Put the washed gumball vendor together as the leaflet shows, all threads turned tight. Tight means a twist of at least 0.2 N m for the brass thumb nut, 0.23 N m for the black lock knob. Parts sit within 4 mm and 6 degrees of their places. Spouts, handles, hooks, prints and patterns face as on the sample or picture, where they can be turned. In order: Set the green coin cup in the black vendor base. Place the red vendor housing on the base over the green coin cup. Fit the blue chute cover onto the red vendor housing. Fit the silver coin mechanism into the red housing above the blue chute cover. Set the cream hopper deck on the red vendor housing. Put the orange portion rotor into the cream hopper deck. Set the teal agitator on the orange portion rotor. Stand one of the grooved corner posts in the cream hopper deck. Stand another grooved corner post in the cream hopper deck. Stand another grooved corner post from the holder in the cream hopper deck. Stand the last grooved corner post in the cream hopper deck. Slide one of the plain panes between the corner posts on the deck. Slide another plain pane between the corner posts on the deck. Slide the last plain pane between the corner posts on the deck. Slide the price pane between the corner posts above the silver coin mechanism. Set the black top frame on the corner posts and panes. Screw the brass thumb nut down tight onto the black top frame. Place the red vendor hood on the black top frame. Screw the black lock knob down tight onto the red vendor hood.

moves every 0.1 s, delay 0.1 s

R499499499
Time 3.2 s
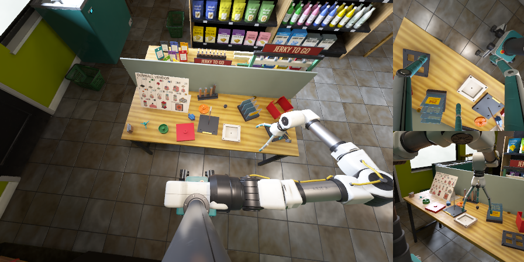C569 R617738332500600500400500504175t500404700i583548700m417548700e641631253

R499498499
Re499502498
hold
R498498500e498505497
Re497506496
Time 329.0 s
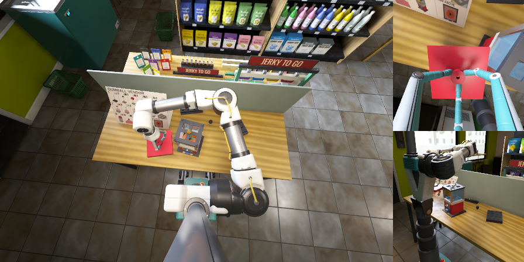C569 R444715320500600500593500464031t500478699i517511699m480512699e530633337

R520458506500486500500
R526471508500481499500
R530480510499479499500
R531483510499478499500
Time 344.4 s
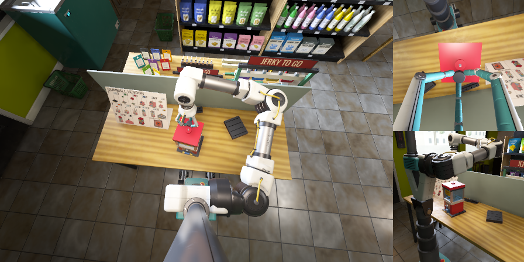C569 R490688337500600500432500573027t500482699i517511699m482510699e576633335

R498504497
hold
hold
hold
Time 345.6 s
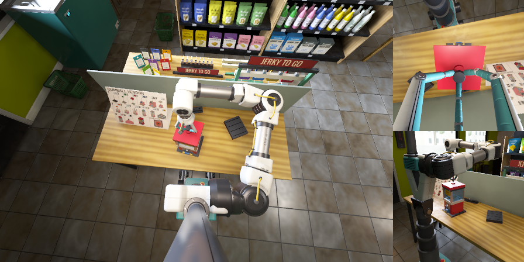C569 R489698335502600506431497572027t500482699i518511699m483510699e575637336

hold
hold
hold
R499500499501500500500t500511497i484491495m516491494
R498501499502501500500t500509497i486493495m514492495
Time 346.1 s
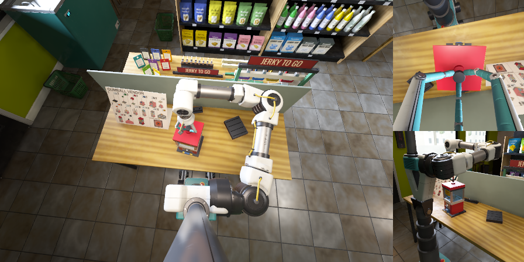C569 R489699335502600506431497572027t500482699i518511699m483510699e575637336

R498501499501508499500t500508498i488493496m513493496
R498500499501515499500t500507498i489494496m512494496
R498500499500520499500i490495497m511494496
R498500499500522500500t500506498
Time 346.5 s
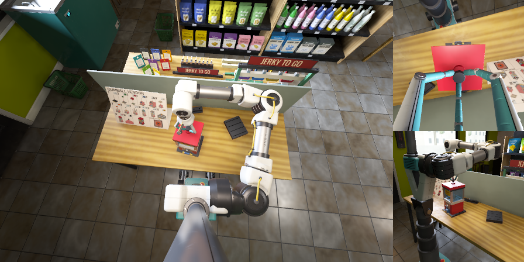C569 R489699335503600507437497577027t500481699i518511699m482511699e574637336

R498499499500523500500t500506499i491495498m510494497
R498499499501523500500
R499500499501522500500t500505499i491496498e500495499
R499500499501522500500m510494496
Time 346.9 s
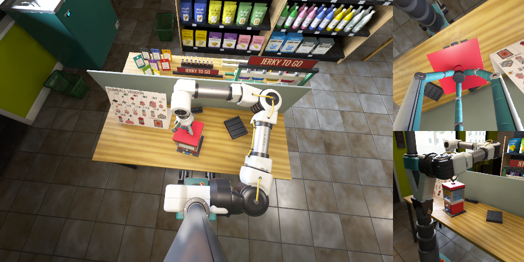C569 R488699335504600505461497592028t500481699i518511699m482511699e573636337

R499500499500522500500
R499500500500521500500
R499500500500514500500
hold
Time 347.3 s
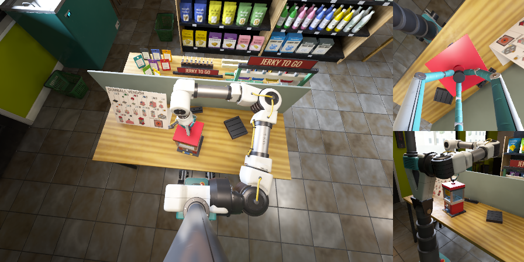C569 R489700336506600504487496599028t500481699i518511699m482511699e573635337

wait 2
Rt500504499i493497498m507496498
Rt500501500i498499500m502499500
Rt500499500i501500500m499500500
Rt500499500i501501500m499501500
Rt500498500i501501500m498501500
Rt500498500i502502500m498501500
Rt500497500i503502500m498501500
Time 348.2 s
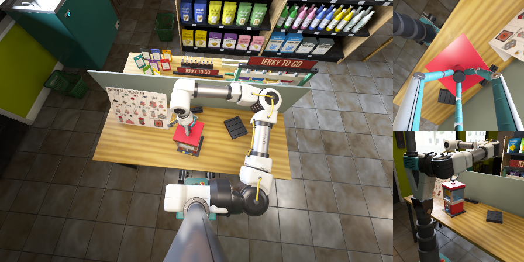C569 R489700336506600504493496600032t500479699i520511699m481511700e573635337

Rt500497500i502501500
Rm499501500
hold
Rt500499500m499500500
R499498500498501503500m499500500
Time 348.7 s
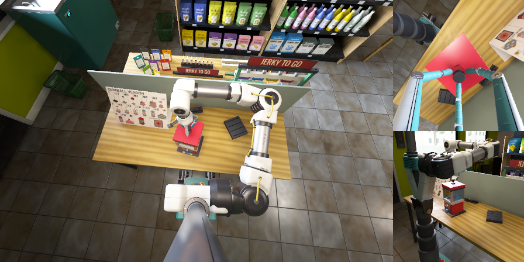C569 R489700336506600504493496600038t500475699i523513699m479513700e573635337

R499498501496497506500
R499498501495479505500
R500499500497458502500
R498499499499444500500
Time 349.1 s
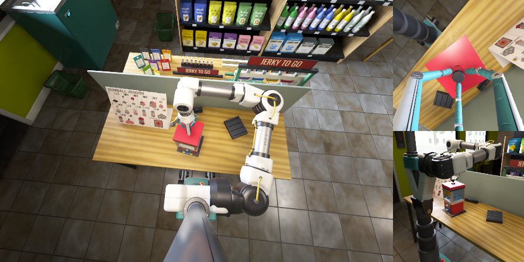C569 R488700336500600500479500598039t500474700i523513699m478513700e576638336

R498499499500439500500
R498499499500438500500e500506501
R499499499500441500500
R499499498500459500500
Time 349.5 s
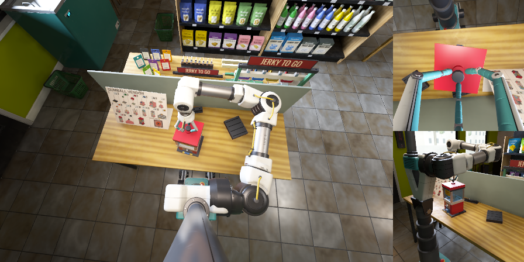C569 R488700336500600500418500557039t500474700i523513699m478513700e575641337

R499499498500479500500
hold
hold
hold
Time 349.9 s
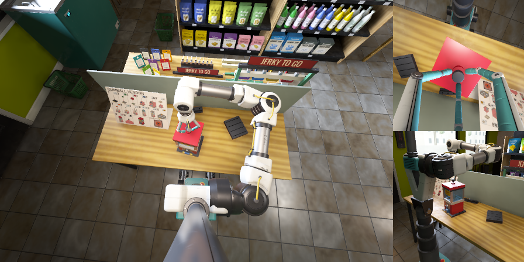C569 R488699336500600500405500533039t500474700i523513699m478513700e575642337

Rt500503500i498499500m503498500
Rt500505500i496498500m505497500
Rt500505500
Rt500505500i496498500m505497500
Rt500500499i496498501m501500500
Ri496498500
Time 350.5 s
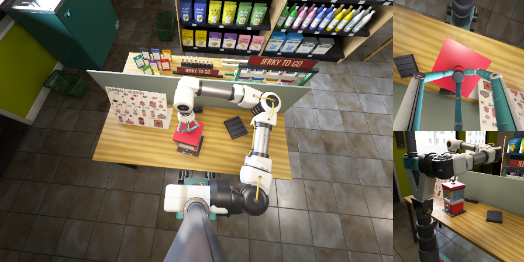C569 R488699336500600500406500533030t500478700i518511700m482511700e575641337

Rt500504499i498498499m505497498
Rt500509498i494496497m510494496
R499499499500504500500t500507499i496497498m508495498
R499499499500523500500i495497498
R499499499501545500500
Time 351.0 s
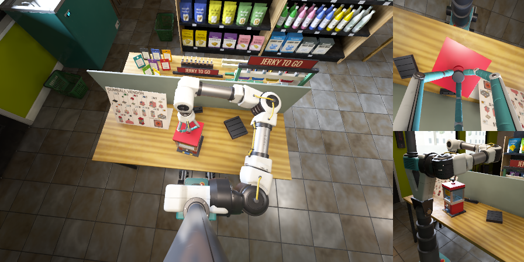C569 R488699336500600500407500536028t500479699i518510699m483511700e575642337

R499499499501560499500m506494498
R498499499500565500500
R498499499500566500500e503489497
R499499499500566500500
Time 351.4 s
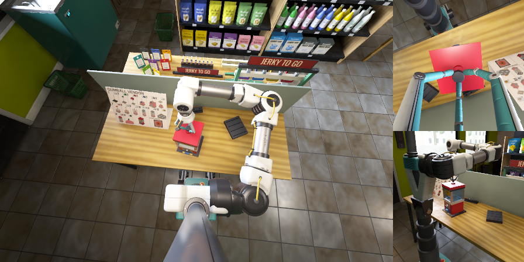C569 R488699336500600500454500589028t500479699i518510699m483511700e576639336

R499499499500566500500
R498499499500566500500
R498499498500566500500
R498499499501567500500
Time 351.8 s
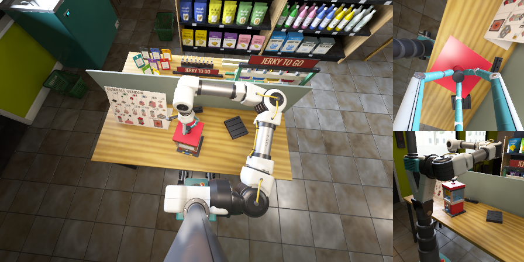C569 R488697335500600500533500594028t500479699i518510699m483511700e576633335

R498499499501567500500i493497498m507493497
R498499499501566500500t500506499m508492497e505486496
R499499499500566500500i493496498m509492497
R498499499500566500500t500507498i492495497
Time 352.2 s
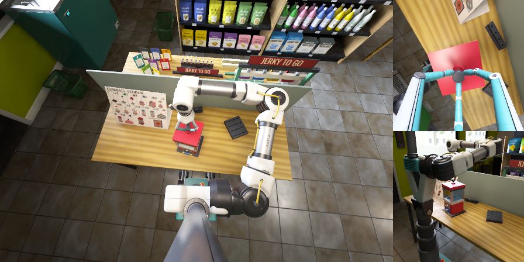C569 R488698335500600500592500539028t500480700i517511699m482511700e576630334

R498499499500567500500
R498499499501567500500
R499499499501566500500m509491496
R499499499500566500500e503484494
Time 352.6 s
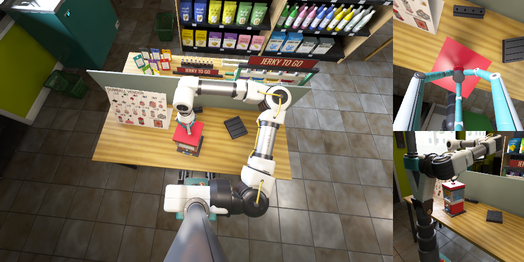C569 R488699336500600500591500459028t500480699i517511699m483511700e576626333

R498499499500566500500t500506499i492495498m508492497
R498499499500567500500t500505499i493496498m507492497
R498499499500566500500t500506499
R498499499500566500500t500505499i493497498m506493498
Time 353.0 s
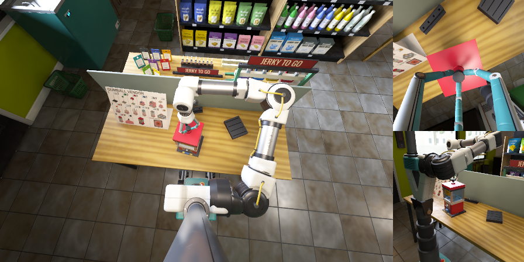C569 R488699336500600500531500405028t500480700i518511699m483511700e576621331

R498499499500566500500t500506498i492496497m507492497
R498499499500567500500t500507498i491496497e499482492
R498499499500567500500i490495497m508491497
R499498499500566500500
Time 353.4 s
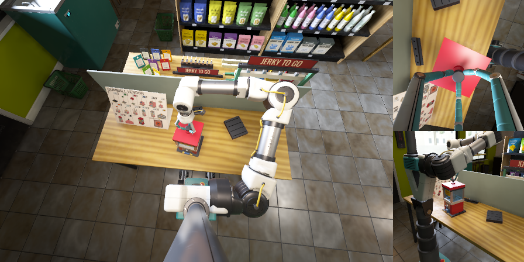C569 R488699336500600500461500408028t500479699i518510699m483510699e575615329

R499498499500566500500i491496497
R499499499500562500500t500507498i493497498m506493497
R499499499500544500500t500505499i494498499m505494498
hold
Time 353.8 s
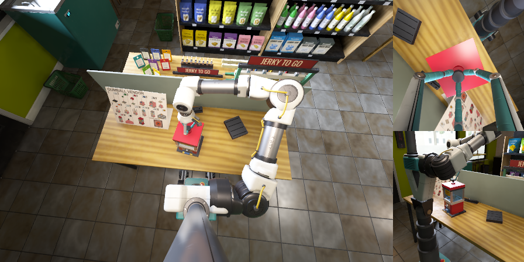C569 R488699336500600500404500473028t500479700i517510699m483510700e574608326

hold
Ri494497498
hold
Rt500504499i496498499m504495499
Rt500502500i499499500m501498500
Rt500499500i501500500m499500500
Rt500499500i501501500m499501500
Rt500498500i502501500m498501500
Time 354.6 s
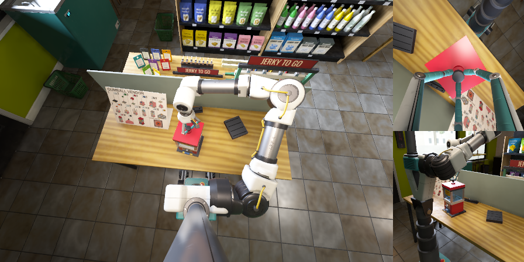C569 R488699336500600500401500483031t500477700i519511700m481511700e574606325

Rt500497500i502501500
Rt500496500i503502500m496502500
Rt500498500
hold
Rm500500499
hold
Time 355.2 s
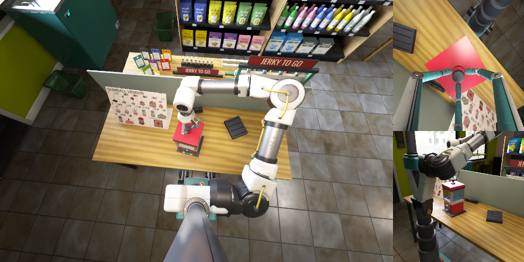C569 R488699336500600500401500483039t500474700i522513700m478513699e574606325

hold
R499499499500497499500
R499500499500478499500e502504502
R498500499500456500500
R499500499500442500500
R499499499500437500500
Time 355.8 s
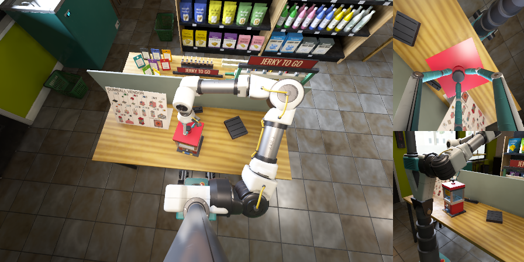C569 R488699336500600500408500460039t500474700i522513700m478513699e575608326

R499499499500436500500
R498499499500435500500
R499499499500435500500
R499499499501435500500e503517506
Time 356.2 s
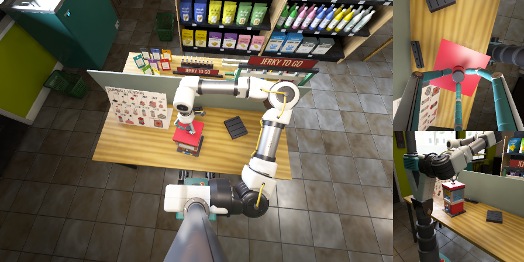C569 R488699336500600500464500407039t500474700i522513700m478513699e576615329

R499499499501435500500
R499499499500435500500
R499499499500435499500e502515505
R499499499500436500500
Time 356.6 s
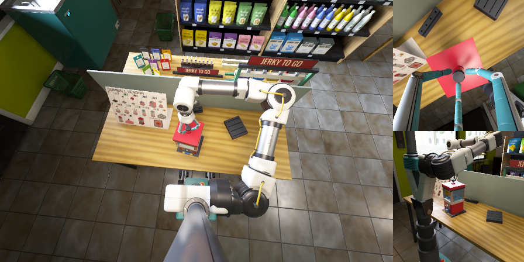C569 R488699336500600500543500410039t500474700i522513700m478513699e577622332

R499500498500436500500
R499499498500435500500
R499500499500435500500e502512503
R498499499500435500500
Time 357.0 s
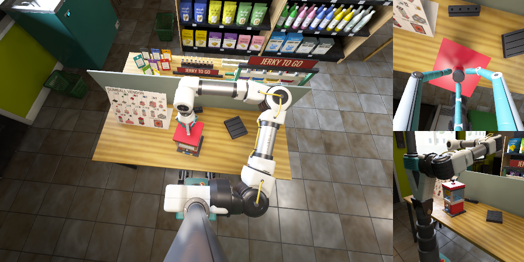C569 R488699336500600500595500468039t500474700i522513700m478513699e577627333

R498499499500435500500
R499499499500435500500
R499500499500435500500
R499499499500435500500
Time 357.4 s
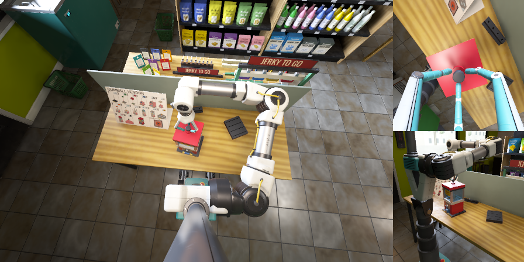C569 R488699336500600500588500547039t500474700i522513700m478513699e577631334

R499499499500435500500e501511502
R499499499500436500500
R499499499500436500500
R499499498500435500500
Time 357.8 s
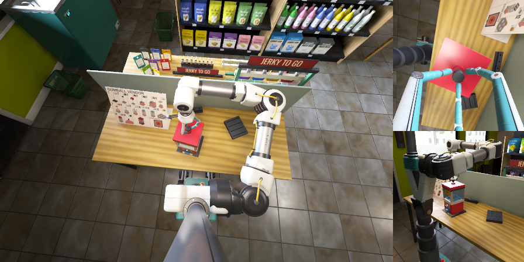C569 R488699336500600500537500593039t500474700i522513700m478513699e576635335

R499499499500435500500e499508501
R498499498500435500500
R499499499500435500500
R499500499500439500500
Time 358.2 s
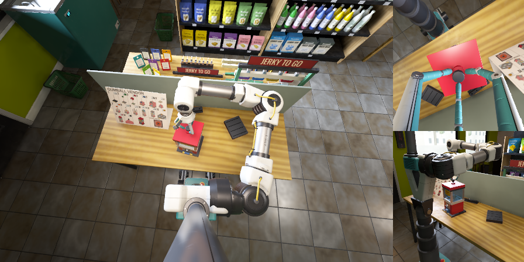C569 R488699336500600500449500586039t500474700i522513700m478513699e576639336

R499500499500458500500
R499499499501479500500
hold
hold
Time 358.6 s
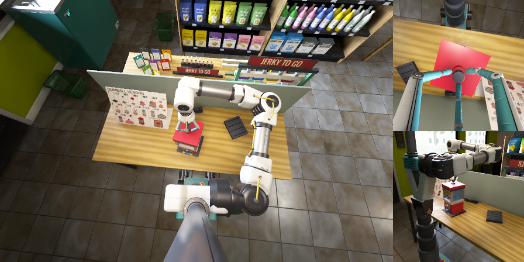C569 R488700336500600500411500545039t500474700i522513700m478513699e576642337

hold
Rt500504500i497498500m502499500
Rt500506500i495497500m504498500
Rt500506500
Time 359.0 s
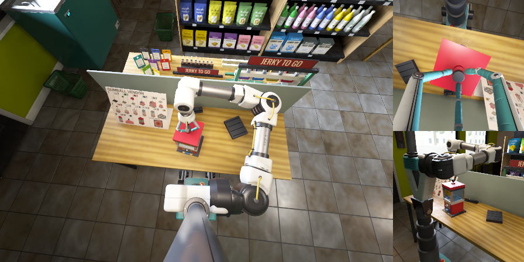C569 R488699336500600500410500544037t500475700i522513700m478513699e576642337

Rt500506500i495497500m504498501
R498500499t500501499i499499499m504498500
Rt500503499i498499499m501499500
R498500499t500507498i493495498m506497498
Rt500510497i491495497m507496497
R499499499500504500500t500509498i492495498
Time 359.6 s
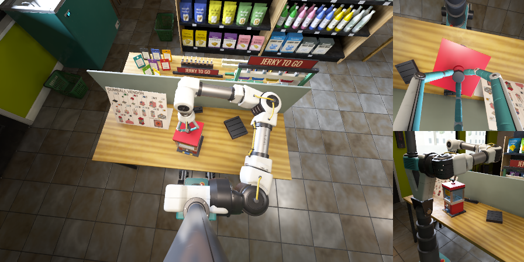C569 R488699336500600500410500545030t500479700i518511700m482510700e576642337

R498499499500522500500t500507498i493496498m506497498
R498499499500544500500
R498499499500558500500m505496498e502490497
R498499499500563500500
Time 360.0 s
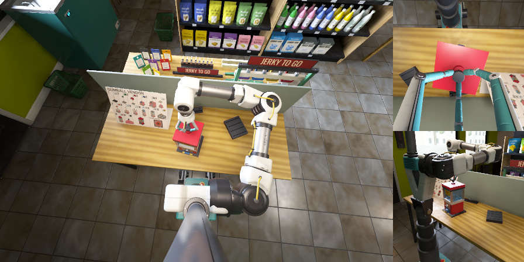C569 R488699336500600500418500558028t500480700i518510700m483511699e575641337

R498499499500564500500
R499499499500565500500i494496498
R499499499500565500500i494495498m506496498
R499499499500565500500e504491497
